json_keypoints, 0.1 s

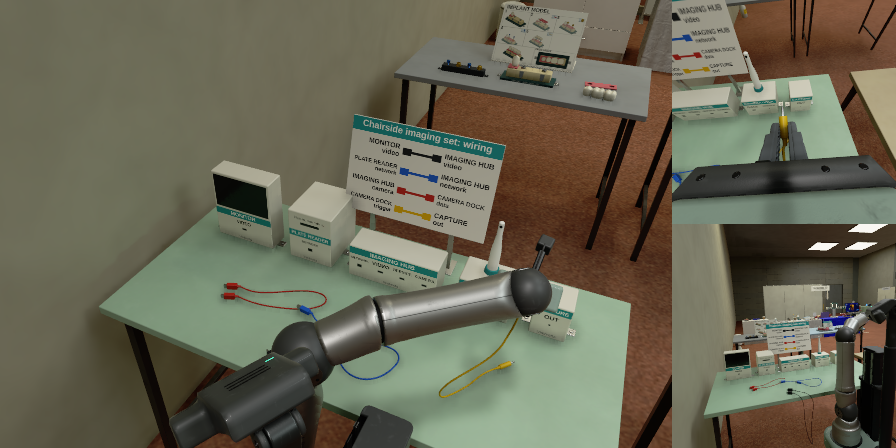R -261 -447 326, 0 -78 -63, -100 0 0, 11. Base. Camera -278 434 1071, 36 -72 -59, -90 -44 0
{"arm": {"points": [-261.0, -353.7, 401.6, -245.4, -447.0, 326.1, -275.9, -447.0, 326.1]}, "base": [0.0, 0.0, 0.000]}

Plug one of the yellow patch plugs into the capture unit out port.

{"arm": {"points": [-271.7, -385.2, 358.8, -258.8, -467.3, 271.3, -284.1, -467.4, 271.3]}, "base": [-0.2, 0.0, 0.000]}
